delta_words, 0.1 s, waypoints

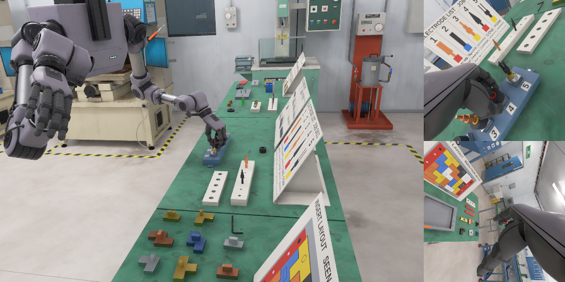R -350 222 646, -28 82 -50, 69 -19 -70, 96, tips 15 -12 123, 26 105 124, 5 106 125, -16 106 122, -40 102 103. L -18 603 1450, -1 100 -1, -82 -1 58, 32, tips 15 -25 124, 23 -73 126, 5 -72 126, -11 -40 63, -27 -38 58. Base. Camera 666, -2 38 93, 100 6 0

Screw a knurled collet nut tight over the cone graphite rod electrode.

R right 0 tipaway 0 L right 1 near 1 tipaway 1 ccw 28 tipright 1 close 10t500496500i499506500m500505500r500500503l500500501 B500500500
